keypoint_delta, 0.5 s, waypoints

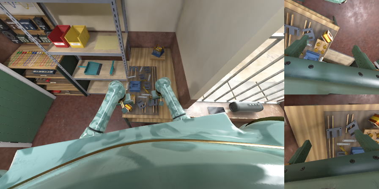R 119 672 319, 0 100 0, -98 0 -17, 110. L -124 615 249, 0 100 0, -98 0 -17, 110. Base. Head -10 61. Camera 1758, 0 88 48, 100 0 0

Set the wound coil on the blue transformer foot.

R500500500 L500500499 B493545428
